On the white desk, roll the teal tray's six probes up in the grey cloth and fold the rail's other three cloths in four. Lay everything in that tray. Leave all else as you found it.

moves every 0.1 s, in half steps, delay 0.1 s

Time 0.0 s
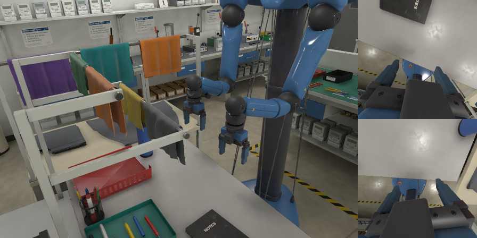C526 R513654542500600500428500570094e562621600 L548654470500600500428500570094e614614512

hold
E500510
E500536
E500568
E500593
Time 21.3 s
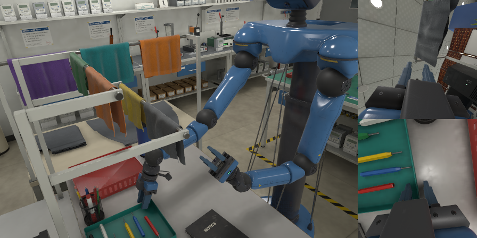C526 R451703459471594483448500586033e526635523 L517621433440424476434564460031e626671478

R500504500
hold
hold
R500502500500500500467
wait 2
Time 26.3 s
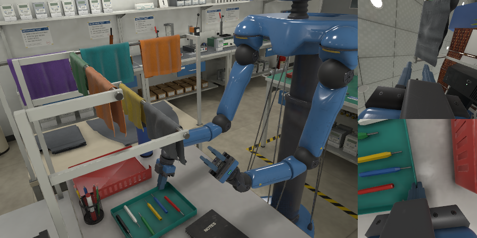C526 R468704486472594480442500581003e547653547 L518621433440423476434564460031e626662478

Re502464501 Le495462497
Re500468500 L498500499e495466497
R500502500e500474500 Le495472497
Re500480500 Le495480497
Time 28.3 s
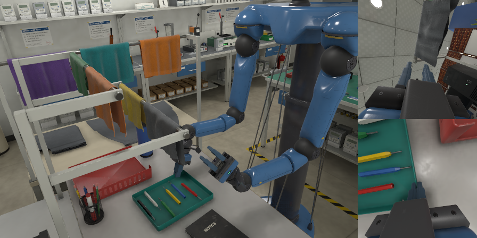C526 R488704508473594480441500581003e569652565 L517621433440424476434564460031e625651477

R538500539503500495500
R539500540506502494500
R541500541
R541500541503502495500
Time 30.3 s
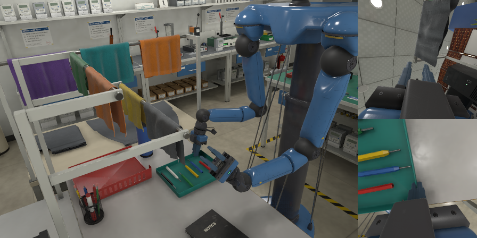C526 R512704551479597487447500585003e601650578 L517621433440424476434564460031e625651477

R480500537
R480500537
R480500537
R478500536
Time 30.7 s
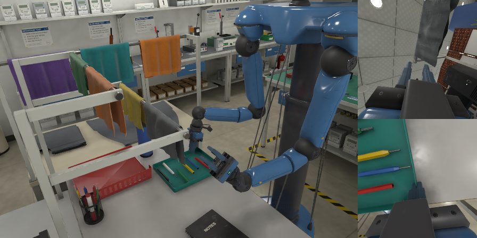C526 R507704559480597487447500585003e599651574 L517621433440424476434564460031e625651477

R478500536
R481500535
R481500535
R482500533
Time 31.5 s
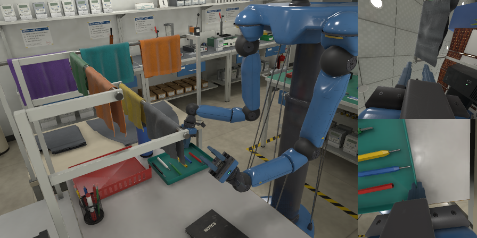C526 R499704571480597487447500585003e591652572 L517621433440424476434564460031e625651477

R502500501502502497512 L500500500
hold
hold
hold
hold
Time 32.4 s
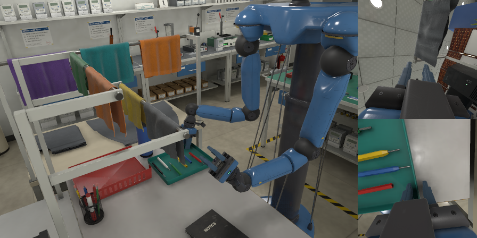C526 R500704572481597488448500585030e590652572 L517621433440424476434564460031e625651477

hold
R500500500503500499500
R500492500505502498500
R500484500509502500500
R500474500511500501500
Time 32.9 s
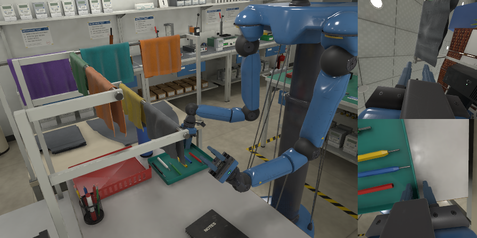C526 R499703572481598491449498586030e590652572 L517621433440424476434564460031e625651477

R500466500509500500500
R498462499510502499500
R497464496512500500500
R496468486508492507500
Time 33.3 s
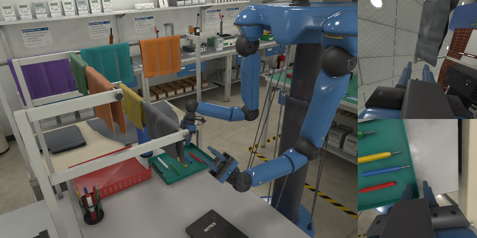C526 R499696571481598499449491586030e590652573 L517621433440424476434564460031e625651477

R494470478503484511500
R494472474502480513500
R493472471501478514500
R494472469500478516500
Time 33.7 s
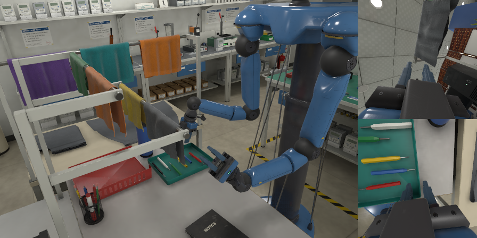C526 R498689567473596499440484579030e591652574 L517621433440424476434564460031e625651477

R492472468502480517500
R492470468502480517500
R493470467502478517500
R493472464502478517500
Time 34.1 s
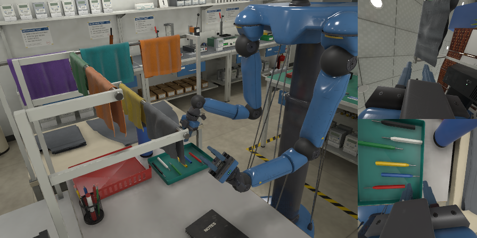C526 R497683560461592495431475568030e594652575 L517621433440424476434564460031e625651477

R493472464501478519500
R493472464500478521500
R493472464500478521500
R492472461500478521500
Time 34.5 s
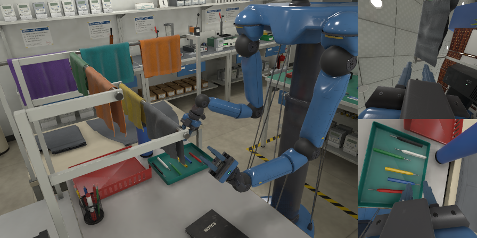C526 R495677552450586489425463555030e598651577 L517621433440424476434564460031e625651477

R493474459500478521500
R493472459500478521500
R492470457499478522500
R491470454498478524500
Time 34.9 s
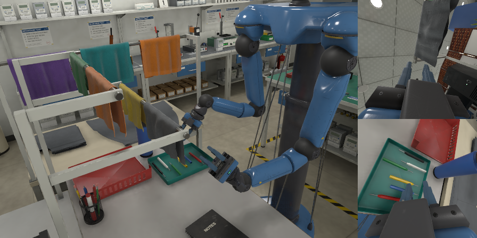C526 R493671543439577480424451543030e600650580 L517621433440424476434564460031e625651477

R492472452498478524500
R492470448499478527500
R493470446498480529500
R493470446496480528500
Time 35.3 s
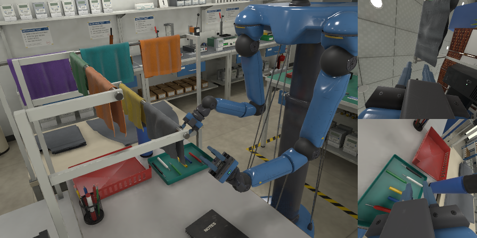C526 R491664532430564469429437531030e602650583 L517621433440424476434564460031e625651477

R492470445496480528500
R493468443493480528500
R493468443493480528500
R494470444495482529500
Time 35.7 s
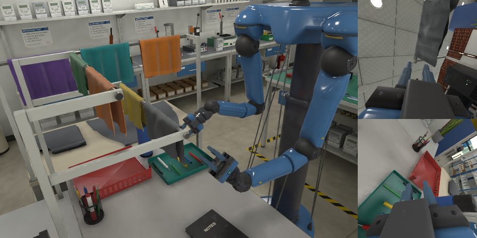C526 R490657519424547456440424523030e601649585 L517621433440424476434564460031e625651477

R493470446494484531500
R495472447492484530500
R495472447492486530500
R495472451492488530500
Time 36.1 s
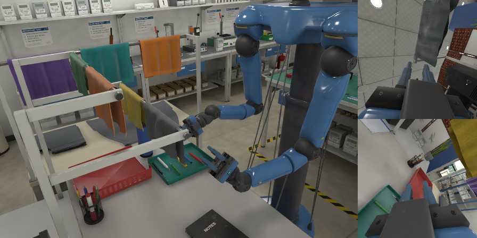C526 R488651507421527445456413521030e599650586 L517621433440424476434564460031e625651477

R496474454492488530500
R496476457495490529500
R497478460495492529500
R498480462493492528500
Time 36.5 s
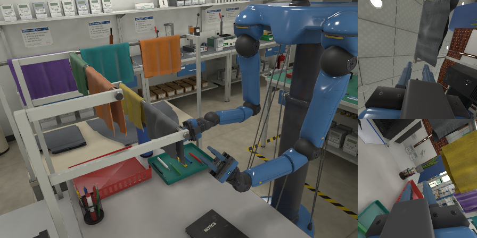C526 R487646497422506438475406522030e595651585 L517621433440424476434564460031e625651477

R496482466493494528500
R496484475495496522500
R500488479496496516500
R503490481497496514500
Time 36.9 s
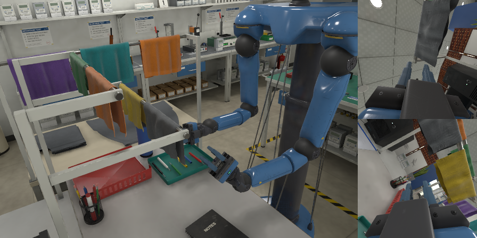C526 R486642491425489435492404526030e591652582 L517621433440424476434564460031e625651477

R501490482497498514500
R498488478497500519500
R497484473494500527500
R498482471493500528500
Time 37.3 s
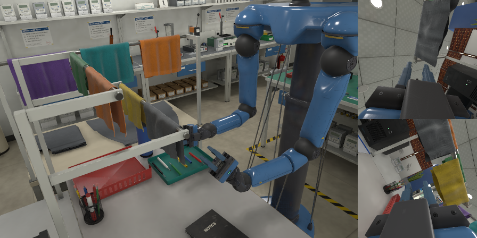C526 R486639486428477434505404528030e588652580 L517621433440424476434564460031e625651477

R500482470493500528500
R499484472493502528500
R499484472492502527500
R500484475492502527500
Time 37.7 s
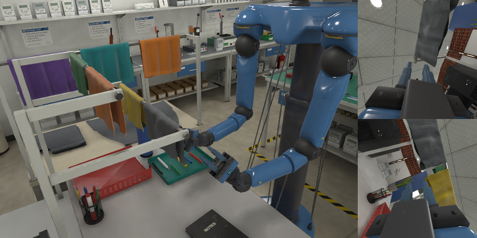C526 R486636480435459436525409533030e582653574 L517621433440424476434564460031e625651477

R499484477492504527500
R499486477492506527500
R501488478492506527500
R500488479492508527500
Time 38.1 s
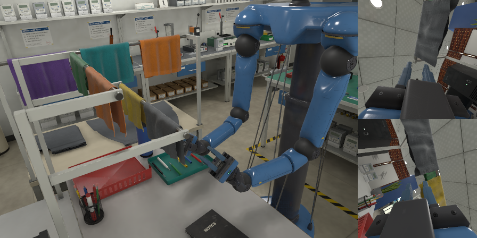C526 R486633475443442442545419537030e574652567 L517621433440424476434564460031e625651477

R499488481492508527500
R500490484491508525500
R501492487491510525500
R500494491494506515500
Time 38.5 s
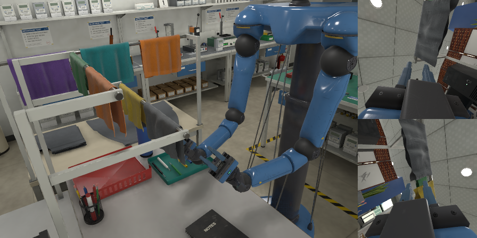C526 R486631471453428450562432539030e566651558 L517621433440424476434564460031e625651477

R500496496497502505500
hold
hold
R493488496 L488502493
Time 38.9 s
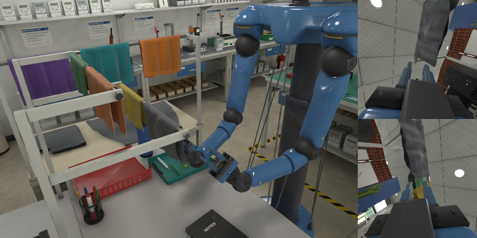C526 R486630470455424452566436539030e563649554 L517621433440424476434564460031e625651477

R485476494 L471504486
R483472493 L466504483
R485476494 L469506483502500501500
R485476494 L472504484
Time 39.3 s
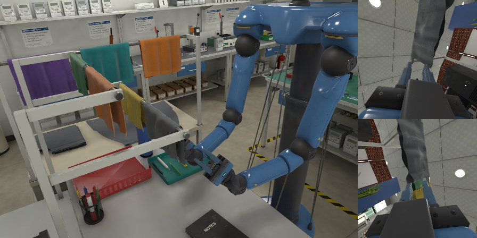C526 R483625469455424452566436539030e562649554 L512622430440423476434564460031e620650475

R487476495499500502500 L473500487
R488480493 L477500487
R488484493 L479500488
R488488493498500499500 L481500489500500500500
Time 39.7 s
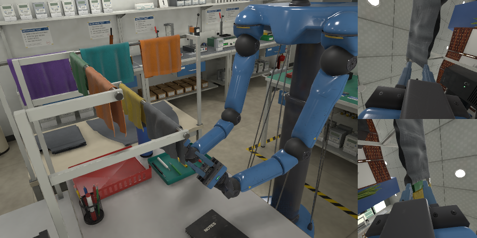C526 R480621467456424453567437539030e560648552 L506623427441423475434564461031e613648472

R488488493 L483500490
R489490491 L486500492
R488494493 L488496493
R488496493 L490496494
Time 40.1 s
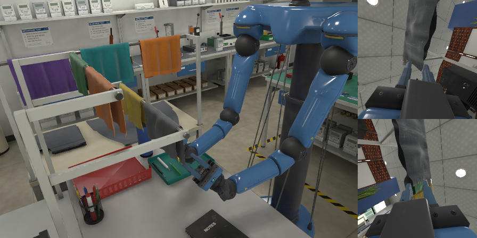C526 R477619466456424453566437540030e558647550 L502623425441423475434564460031e608646470

R488496493 L490494492
R490494494 L492492493
R491494495 L493492496
R493492496 L494490499
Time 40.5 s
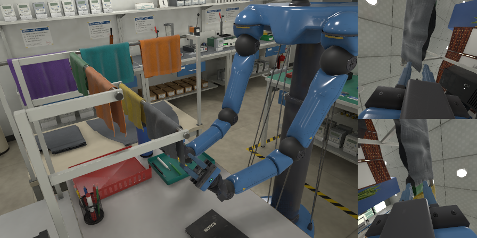C526 R475618464456424453566437540030e556646548 L500621424441423475434564461031e606645469

R495490497500502500500 L495488497
R497488498 L497486498
R497486496 L497486498
R497486498 L497486498
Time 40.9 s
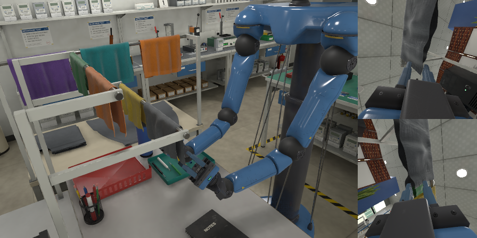C526 R473616463455424453567437539030e555645547 L499619423441423475434564461031e605644468

R497486498 L497486498
R497486498 L497488498
R497486498 L497488498
R495488497 L497488498
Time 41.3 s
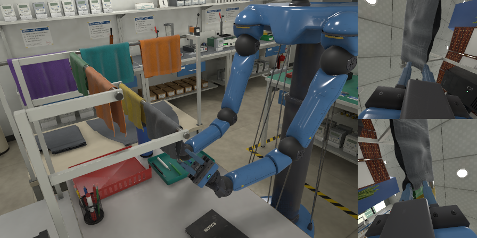C526 R473613463455424454567437539030e554645547 L498616423441423475434564461031e605644468

R495490497 L497490498
R498494499 L497494498
hold
hold
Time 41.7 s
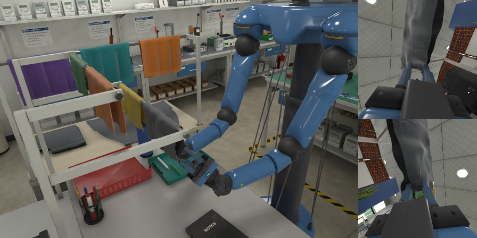C526 R472611462455424454567437539030e554645546 L497614422441423475434564461031e604644468

L502500501
hold
hold
hold
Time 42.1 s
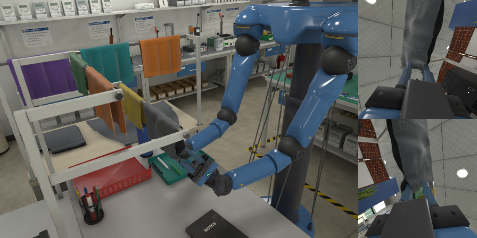C526 R472611462455424454567437539030e554645546 L498615422441423475434564461031e604644468

hold
hold
hold
hold
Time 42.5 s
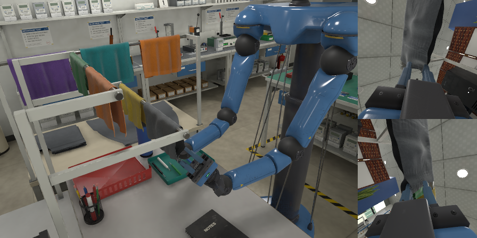C526 R472611462455424454567437539030e554645546 L498615422441423475434564461031e604644468

hold
hold
hold
hold
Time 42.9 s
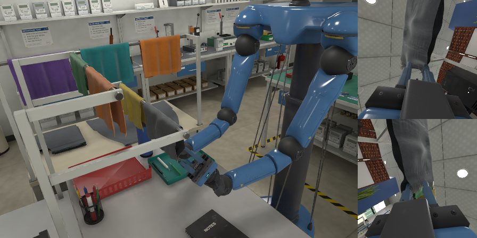C526 R472611462455424454567437539030e554645546 L498615422441423475434564461031e604644468

hold
L502508501
L502516501
L503520502
